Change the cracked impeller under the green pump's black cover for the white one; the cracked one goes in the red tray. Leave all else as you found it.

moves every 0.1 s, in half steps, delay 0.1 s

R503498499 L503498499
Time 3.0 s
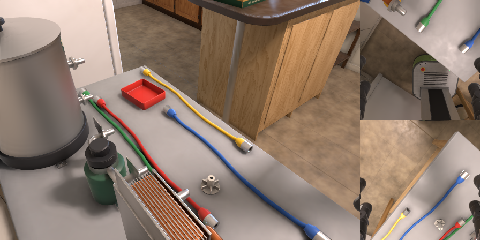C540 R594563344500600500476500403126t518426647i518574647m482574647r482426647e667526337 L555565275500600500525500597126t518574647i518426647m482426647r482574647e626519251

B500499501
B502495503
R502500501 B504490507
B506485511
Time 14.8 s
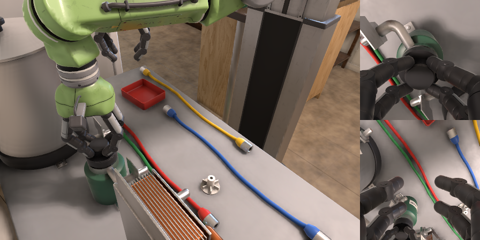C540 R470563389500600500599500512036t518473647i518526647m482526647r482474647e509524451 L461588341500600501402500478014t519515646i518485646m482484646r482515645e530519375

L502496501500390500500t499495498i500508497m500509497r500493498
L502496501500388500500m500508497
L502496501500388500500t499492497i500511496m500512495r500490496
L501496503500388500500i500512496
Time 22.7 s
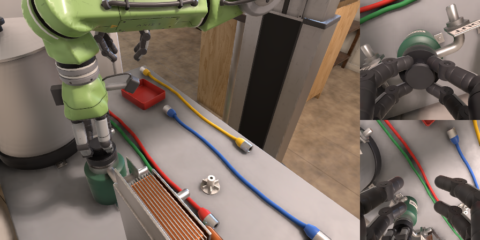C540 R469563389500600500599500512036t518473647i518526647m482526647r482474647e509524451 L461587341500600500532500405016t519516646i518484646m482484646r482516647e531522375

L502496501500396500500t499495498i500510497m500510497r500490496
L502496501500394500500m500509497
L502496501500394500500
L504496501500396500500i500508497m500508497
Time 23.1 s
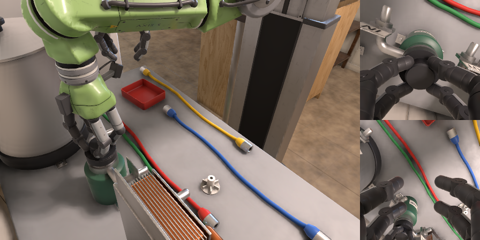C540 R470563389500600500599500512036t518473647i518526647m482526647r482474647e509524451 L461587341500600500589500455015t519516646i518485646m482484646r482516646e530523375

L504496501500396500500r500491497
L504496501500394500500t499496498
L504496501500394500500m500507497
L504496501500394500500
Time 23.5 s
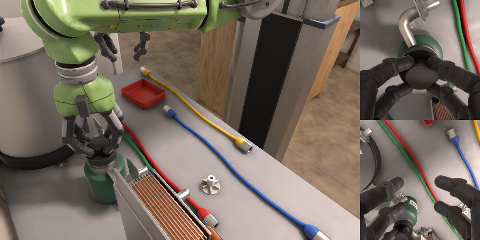C540 R469563389500600500599500512036t518473647i518526647m482526647r482474647e509524451 L461587341500600500598500521015t519516646i518485646m482484646r482516646e530524375

L504496501500402500500t500494498i500509496m500509497r500490496
L504496501500438500500t500492497i500512495m500513495r500486494
Lt500491497i500514494m500514495r500485494
hold
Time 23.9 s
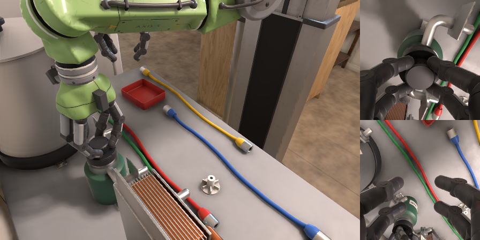C540 R469563389500600500599500512036t518473647i518526647m482526647r482474647e509524451 L461587341500600500557500582015t519516646i518485646m482484646r482516646e530524375

L501496503499500502500
Lt499493498i500512495m500512496r500487495
Lt499494498i500511496m500510496r500488495
Lt499496498i500508497m500508497r500491497
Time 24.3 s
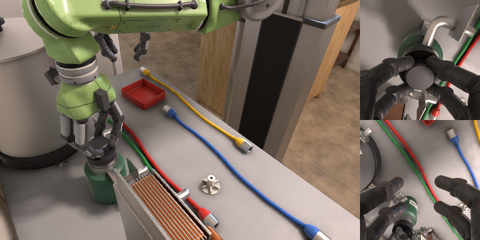C540 R470563389500600500599500512036t518473647i518526647m482526647r482474647e509524451 L461587341500600500555500583014t519515646i518485646m482485646r482515646e531524375

Lt500498499i500503499m500503499r500497499
Lt500500499i500499500m500499500r500501500
L504496501500502500500t500501500i500499500r500501500
L504496501500504500500t500502500i500498500m500499500r500501500
L502496501500508500500t500502500i500498500m500498500r500502500
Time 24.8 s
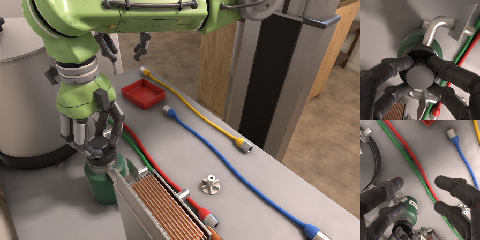C540 R470563389500600500599500512036t518473647i518526647m482526647r482474647e509524451 L461587341500600500556500583018t519517646i518483646m482483646r482517647e531524375

L503496503500520500500t500506500i500494500m500494500r500507500
L503498503500554500500t499507500i500492500m500493500r500508500
L504498501500586500500i500494500m500495500
L502498501500600500500t499502501r500502500
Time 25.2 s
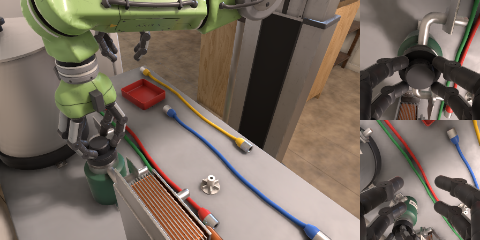C540 R469563389500600500599500512036t518473647i518526647m482526647r482474647e509524451 L461587341500600500572500570028t519522646i518479646m482478646r482523647e531524375

L504498501500604500500
L504498501500604500500
L504498501500604500500
L504498501500604500500
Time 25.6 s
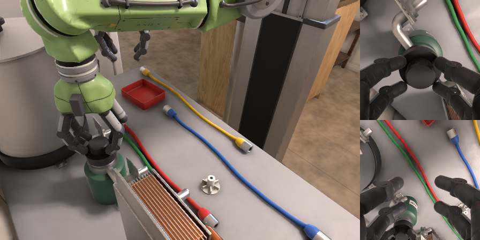C540 R469563389500600500599500512036t518473647i518526647m482526647r482474647e509524451 L461586341500600500600500492033t518524647i518475646m482476646r482525647e531523375

L502498501500604500500
L502498501500604500500
L504498501500604500500
L504498501500604500500
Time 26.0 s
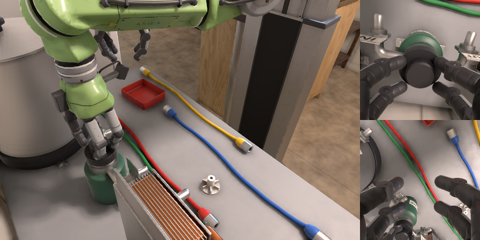C540 R470563389500600500599500512036t518473647i518526647m482526647r482474647e509524451 L461586341500600500572500431033t518524647i518475646m482476646r482525647e530522375

L504498501500604500500
L502498501499604502500
L501498503499604502500
L503498503500604500500
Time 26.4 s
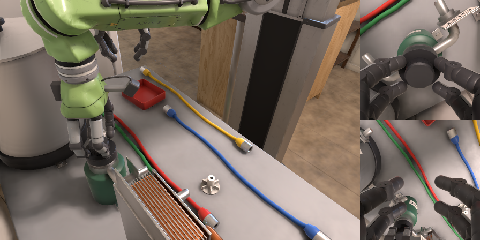C540 R469563389500600500599500512036t518473647i518526647m482526647r482474647e509524451 L461586340499600500494500400033t518524647i518475646m482476646r482525647e531522375

L504498501500604500500
L504500501500604500500
L502498501500604500500
L502498501500604500500
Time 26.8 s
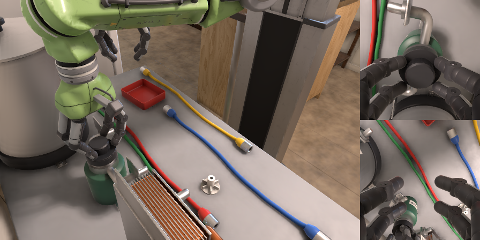C540 R469563389500600500599500512036t518473647i518526647m482526647r482474647e509524451 L461587341500600500426500433033t518524647i518475646m482476646r482525647e530520375

L502496501499602502500
L504498501499604502500
L504498501500604500500
L504498501500604500500
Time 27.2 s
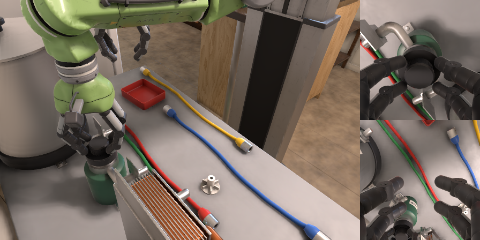C540 R469563389500600500599500512036t518473647i518526647m482526647r482474647e509524451 L461586341500600500400500494033t518524647i518475646m482476646r482525647e530519375

L501498503500604500500
L504498501500604500500
L502498501499596502500
L504498501499562502500
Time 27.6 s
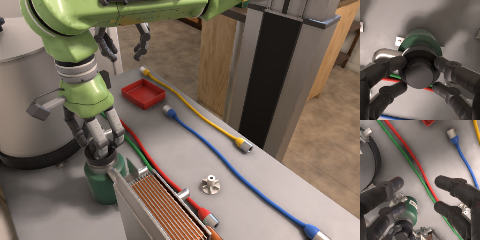C540 R469563389500600500599500512036t518473647i518526647m482526647r482474647e509524451 L461586341500600500424500565033t518524647i518475646m482476646r482525647e530516375

hold
hold
hold
Lt500494500i500504500m500504500r500495500
hold
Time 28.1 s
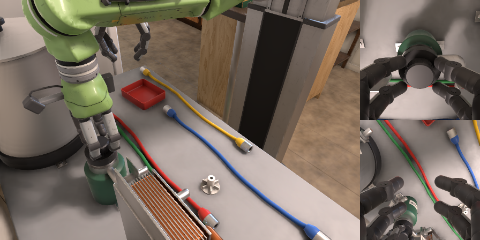C540 R470563389500600500599500512036t518473647i518526647m482526647r482474647e509524451 L461586341500600500444500583033t518524647i518475646m482476646r482525647e530516375

L502500501t500494500r500495500
L502500501500498500500t500496500i500504501m500504501r500495500
L504498501500490500500i500504501m500504501
L504498501500478500500i500502500m500501500r500499500
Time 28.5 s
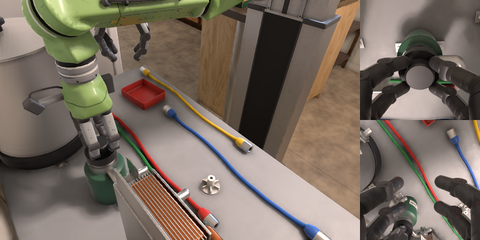C540 R469563389500600500599500512036t518473647i518526647m482526647r482474647e509524451 L461587341500600500444500583023t518518647i518479646m482479646r482520647e530516375

L504498501500446500500t500492497i500508496m500509496r500491496
L502498501500414500500t500487494i500515493m500516493r500483493
L502498501500398500500t500489495i500512495m500513495r500487495
L504496501500396500500t500491497i500509497m500510497r500490497
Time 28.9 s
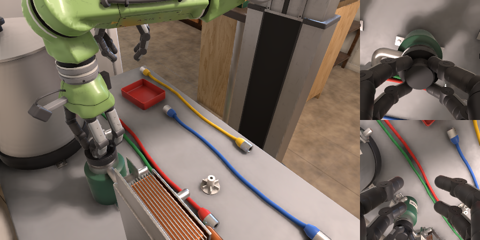C540 R469563389500600500599500512036t518473647i518526647m482526647r482474647e509524451 L461587341500600500417500556016t518515646i518484645m482483645r482515645e530517375

L504496501500396500500t500491497i500512496m500512496r500489496
L504496501500396500500t500490496i500513495m500513495r500488495
L504496501500396500500i500511496m500512496r500489496
L504496501500396500500t500492497i500509497m500510497r500490497
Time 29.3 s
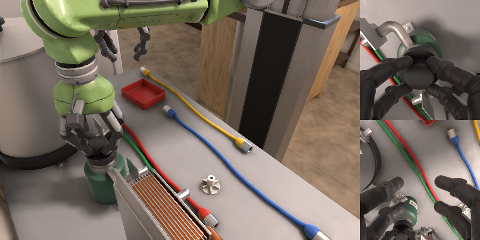C540 R469563389500600500599500512036t518473647i518526647m482526647r482474647e509524451 L461587341500600500402500482015t519515646i518484645m482484646r482515645e530519375

L504496501500394500500t500493497i500508497m500508497r500492497
L504496501500394500500i500507497
L504496501500396500500t499494498i500506498m500507498r500493498
L504496501500396500500m500506498
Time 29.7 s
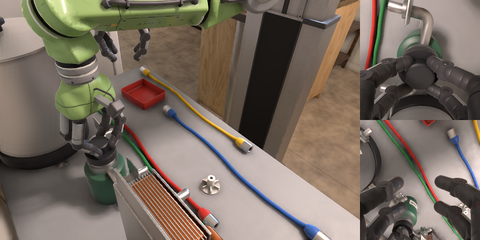C540 R469563389500600500599500512036t518473647i518526647m482526647r482474647e509524451 L461587341499600500435500424015t519515646i518484645m482484646r482515646e531521375

L503496503501396498500m500507497r500493497
L503496503501396498500
L503496503500396500500i500505499m500506498r500494498
L501496503500396500500
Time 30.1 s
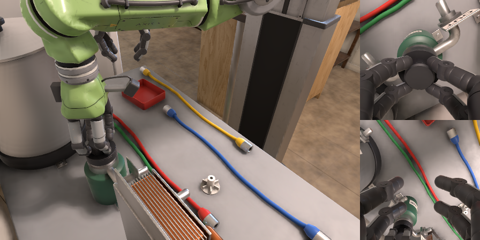C540 R469563389500600500599500512036t518473647i518526647m482526647r482474647e509524451 L461587340500600500516500401016t518515646i518483646m482483646r482515646e530522375

L501496503500394500500t500493497i500506498m500507498
L501496503500394500500
L501496503500396500500t500494498m500506498
L501496503500396500500i500505498
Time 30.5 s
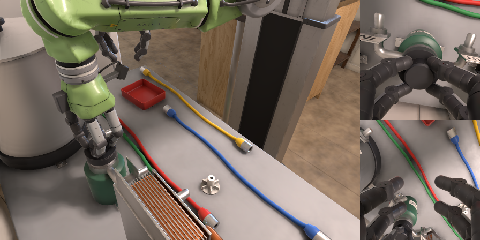C540 R470563389500600500599500512036t518473647i518526647m482526647r482474647e509524451 L461587341500600500580500441016t518515646i518483646m482483646r482515646e530523375

L501496503500396500500
L502496501500396500500
L502496501500394500500i500504499m500505499r500494498
L502496501498396499500r500495498
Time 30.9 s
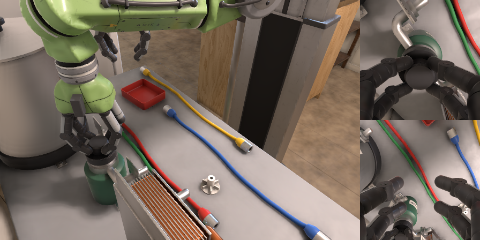C540 R470563389500600500599500512036t518473647i518526647m482526647r482474647e509524451 L461586341500600501599500514016t518516646i518483646m482484646r482515646e530523375

L502496501498396499500
L502498501499402502500t500495498i500504499m500504498
L502498501499438502500i500503499r500496498
Li500502499m500503499
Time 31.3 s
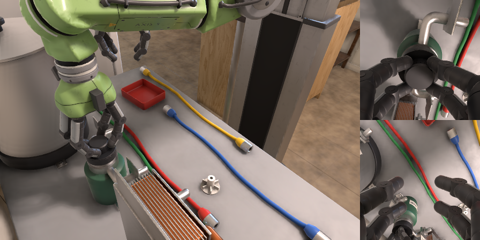C540 R469563389500600500599500512036t518473647i518526647m482526647r482474647e509524451 L461586341500600500563500578016t518516646i518483646m482483646r482516646e530524375

L502498501500496500500i501503499
Lt500493497i501506498m501506498r501493498
Lt500492497i501508498m501509497r501491497
Lt500494498i500506498m500507498r500493498
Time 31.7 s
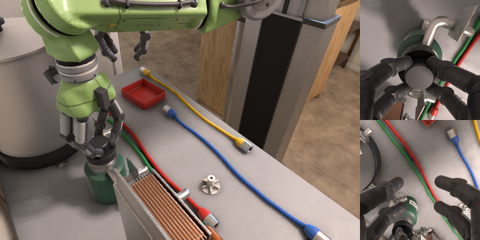C540 R470563389500600500599500512036t518473647i518526647m482526647r482474647e509524451 L461586341500600500554500584016t519515646i518483646m482483646r482515646e530524375

L502496501500502500500t500498499i500502499m500502499r500498499
Lt500501500i500499500m500499500r500501500
L502496501500502500500t500502500i500498500m500498500r500502500
L502496501500504500500t500502500i500497500m500497500r500502500
L502498501500510500500t500502500i500497500m500497500r500502500
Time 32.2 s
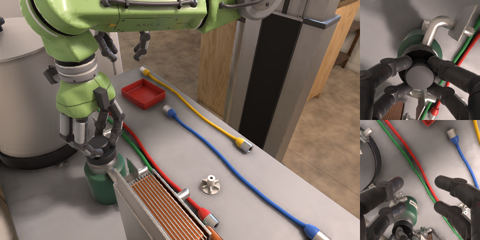C540 R469563389500600500599500512036t518473647i518526647m482526647r482474647e509524451 L461586341500600500555500584019t519517646i518482646m482482646r482517646e530524375

L504498501500522500500t500506500i500494500m500494500r500505500
L503498503500556500500t500507500i500496501r500507500
L503498503500590500500m500496501
L504498501500608500500t500502500r500503501
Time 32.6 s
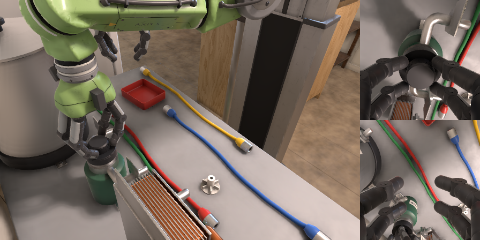C540 R469563389500600500599500512036t518473647i518526647m482526647r482474647e509524451 L461586341500600500571500570030t519523647i518477646m482477646r482522646e530524375

L504498501500612500500i500499500
L504498501500612500500r500499500
L502498501500610500500
L502498501500610500500
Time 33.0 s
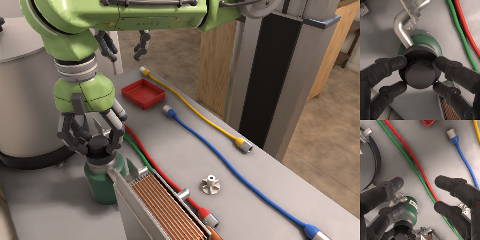C540 R469563389500600500599500512036t518473647i518526647m482526647r482474647e509524451 L461586341500600500600500496033t519525647i518476647m482475647r482525647e530523375

L502498501500612500500
L504498501500612500500
L504498501500612500500
L504498501500610500500
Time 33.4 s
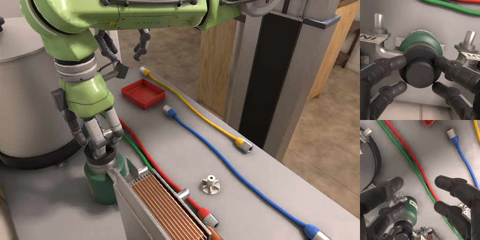C540 R469563389500600500599500512036t518473647i518526647m482526647r482474647e509524451 L461586341500600500565500424033t519525647i518476647m482475647r482524646e530523375

L502498501500610500500
L504498501500612500500
L504498501500612500500
L504498501500612500500
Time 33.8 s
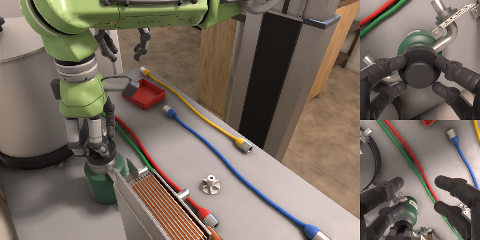C540 R469563389500600500599500512036t518473647i518526647m482526647r482474647e509524451 L461586341500600500488500401033t519525647i518476647m482475647r482524646e530521375

L501498503500610500500
L501498503500610500500
L504498501500612500500
L504498501500612500500
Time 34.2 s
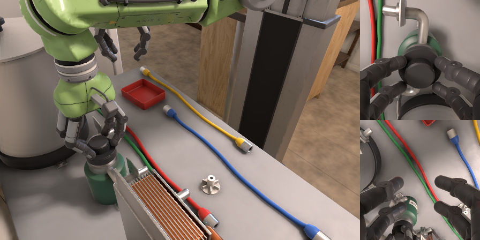C540 R469563389500600500599500512036t518473647i518526647m482526647r482474647e509524451 L461586341500600500419500441033t519525647i518476647m482475647r482524646e530520375

L504498501500610500500
L502498501499610502500
L502498501499612502500
L504498501500612500500
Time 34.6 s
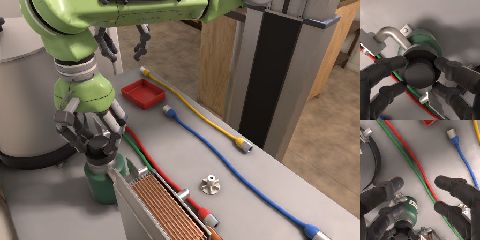C540 R469563389500600500599500512036t518473647i518526647m482526647r482474647e509524451 L461586341500600500402500519033t519525647i518476647m482475647r482524646e530518375

L502496501500604500500
L502498501500566500500
hold
hold
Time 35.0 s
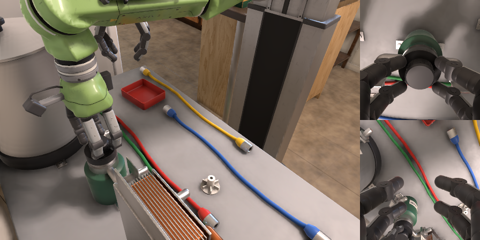C540 R470563389500600500599500512036t518473647i518526647m482526647r482474647e509524451 L461586341500600500435500576033t519525647i518476647m482475647r482524646e530516375

hold
Lt500495500i500505500m500505500r500495500
hold
Lt500495500i500505500m500505500
L504498501500498500500t500495500i500505500m500505500r500495500
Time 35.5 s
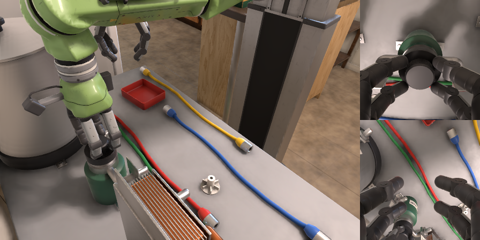C540 R469563389500600500599500512036t518473647i518526647m482526647r482474647e509524451 L461586341500600500438500578027t519521647i518479647m482478647r482521646e530516375

L504498501500490500500t500495499i500507498m500507498r500494498
L504498501500478500500t500486494i500521491m500522491r500479491
L502498501500444500500t500480491i500529486m500530485r500471486
L502496501500408500500t499483492i500524488m500524488r500475488
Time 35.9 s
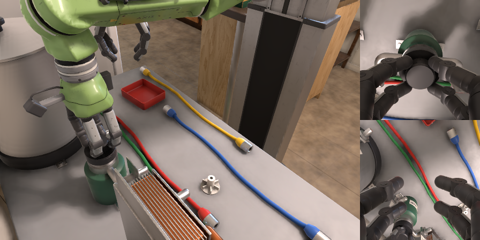C540 R469563389500600500599500512036t518473647i518526647m482526647r482474647e509524451 L461586341500600500432500573016t519516646i518484646m482484646r482517646e530516375

L501494503499392502500i500523489m500524488r500476489
L501494503499388502500t499487494i500521490m500521490r500478490
L502494501500388500500t499488495i500520492m500520491r500480492
L502494501500388500500t499489495i500519492m500519492r500481492
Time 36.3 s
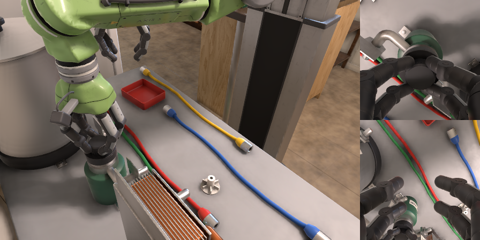C540 R470563389500600500599500512036t518473647i518526647m482526647r482474647e509524451 L461586341500600500400500508012t519514645i518485645m482486645r482515645e531519375

L502496501498390499500t499489496i500518493m500518493r500482493
L502496501498390499500t499490496i500517493m500517493
L502496501500388500500i500516494m500516493r500483494
L502496501500388500500t499492497i500514495m500515494r500485495
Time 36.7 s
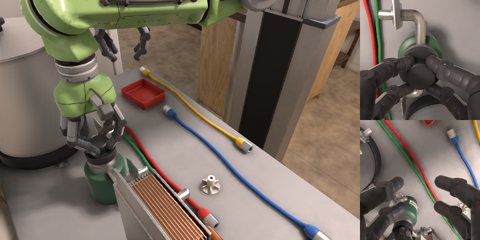C540 R469563389500600500599500512036t518473647i518526647m482526647r482474647e509524451 L461586341500600500426500432013t520514645i518485645m482485646r482516645e530521375

L502496501500388500500t499493497i500513495m500513495r500487495
L502496501500388500500t499494498i500511496m500511496r500489496
L502496501500388500500t499495498i500510497m500510497r500490497
L502496501498390499500t499496498i500509497m500509497r500491497
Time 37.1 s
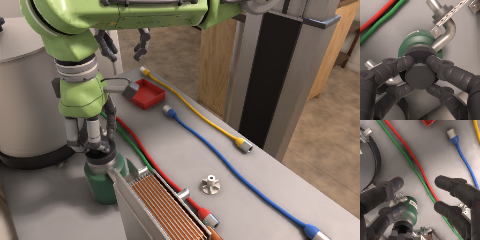C540 R469563389500600500599500512036t518473647i518526647m482526647r482474647e509524451 L461586341500600500500500400014t520515646i518485646m482485646r482516646e530522375

L502496501498390499500t499496498i500508497m500508497r500492497
L502498501500388500500t499497499i500506498m500506498r500494498
L504498501500388500500
L504498501500388500500t499495498i500508497m500508497r500491497
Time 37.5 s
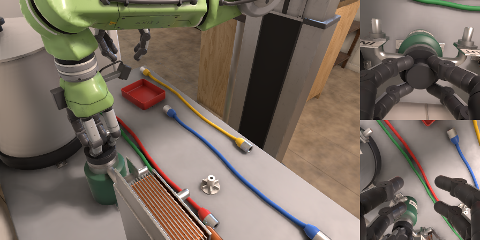C540 R469563389500600500599500512036t518473647i518526647m482526647r482474647e509524451 L461586341500600500566500425015t519516646i518484646m482485646r482516646e530523375

L504498501500390500500t499494498
L504496501500390500500
L504496501500388500500
L504496501500388500500
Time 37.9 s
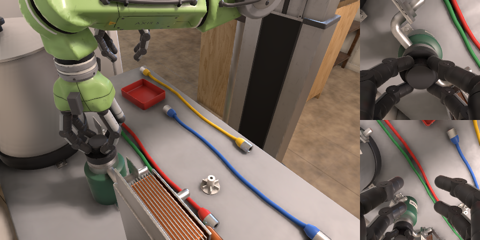C540 R469563389500600500599500512036t518473647i518526647m482526647r482474647e509524451 L461585341500600500600500508015t519516646i518485646m482485646r482517646e530523375

L504496501500390500500
L504496501500396500500
L502496501499434502500t499496498i500506498m500507497r500492497
L502496501499476502500
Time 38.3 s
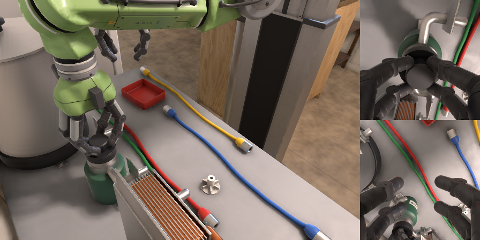C540 R469563389500600500599500512036t518473647i518526647m482526647r482474647e509524451 L461585341500600500563500578015t519516646i518485646m482485646r482517646e530524375

L503498503500496500500
Lt500494498i500509497m500509497r500490497
L502494501t500490496i500514494m500514494r500485494
L502478501i500515494m500515494r500484494
